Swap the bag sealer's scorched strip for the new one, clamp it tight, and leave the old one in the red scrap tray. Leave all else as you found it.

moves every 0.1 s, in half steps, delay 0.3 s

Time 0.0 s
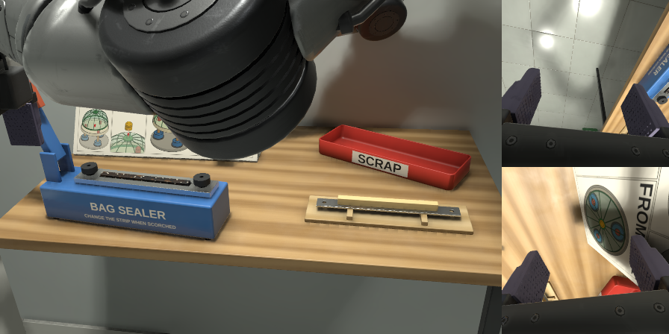C527 R485592499500600500517500599094e564551520 L434560376500600500517500599094e498519325

hold
R500494500 L500494500
R500480500e500482500 L500480500e500482500
R500462500e500464500 L500462500e500464500
R499452502e500452500 L497450500e500452500
R500452500e500454500 L500452500e500454500
R500458500e500456500 L500458500e500456500
R500470500e501462498 L500472500e502464501
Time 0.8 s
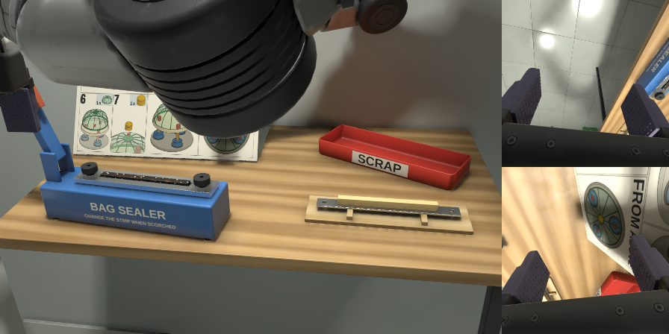C527 R485586499500600500516500599094e564547520 L434555376500600500517500599094e498516325

hold
hold
hold
hold
hold
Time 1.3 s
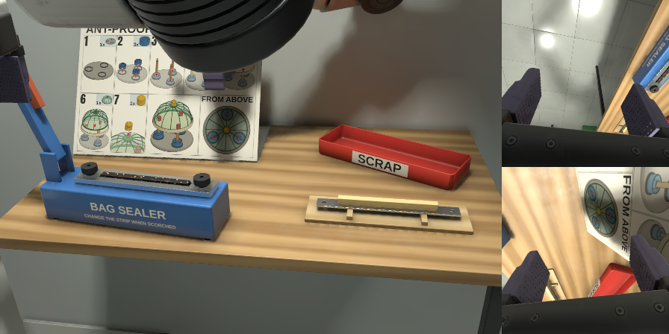C527 R485579499500600500517500599094e564537519 L433548376500600500516500599094e498506325

R510502485500500500460 L514506499500502500460
R525506466500502500460 L530516499500502500460
R543510442500502500460 L548526496500504500460
R555512428500502500500 L556532495500506500460
R561514418500502500460 L565536494500508500461
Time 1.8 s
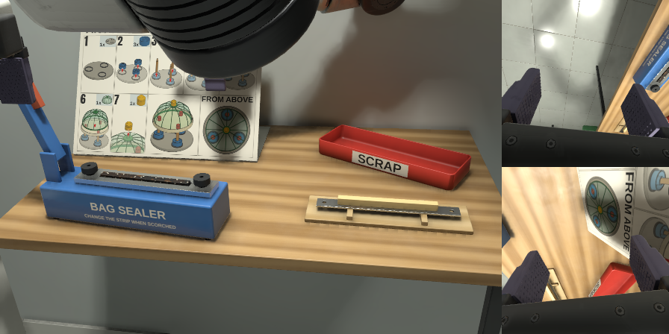C527 R486579497500600500517500599094e565538519 L435548376500600500517500598094e498507325

R563514415500504500467 L570538494500506500500
R565514413 L575540495500506500500
R563514415498502499500 L575542495500508500500
R563514415498502499500 L576544496501508498500
R563514415500504500500 L576542496501508498500
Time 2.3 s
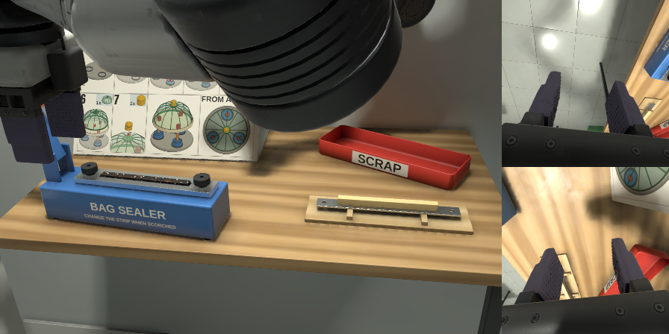C527 R501582478499600500519500598054e575543512 L451557375499600500522500598049e507512317

R566514412500504500500 L578542494500508500500
R566516414 L576542493500508500500
R563514415500502500500 L576542496500508500500
R563514415500504500500 L576542496498508499500
R565514413 L576542496500508500500
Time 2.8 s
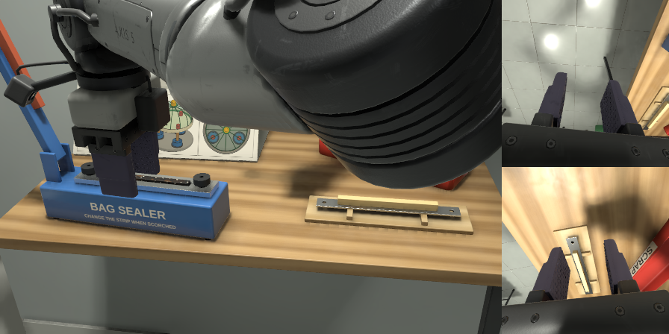C527 R518586456500600500522500598042e586548501 L471568374500600500529500596042e519516309

R565514413500502500500 L576542493500508500500
R565514413500502500500e534502453 L576542493500508500500e535502477
R563514415498504499500e531500453 L575540495501506498500
R562514416 L576542496501506498500
R565514413500504500500 L576542496500508500500
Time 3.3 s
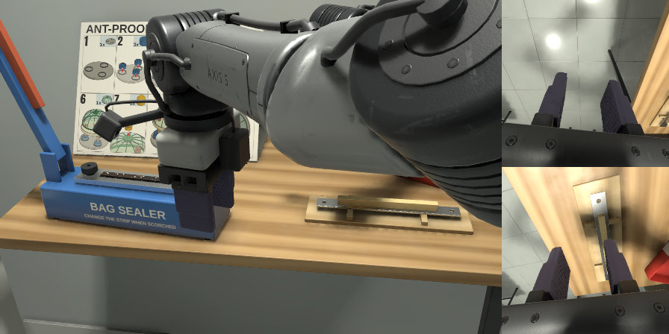C527 R534589436500600500524500597042e597550488 L488578373499600500535500594042e530519303

R566514414 L572540495500508500500
R562514416500502500500 L566536495500508500500
R556512424498502499500 L558532496500506500500
R551510433 L551528498500504500500
R538508448500502500500 L539520496500504500500
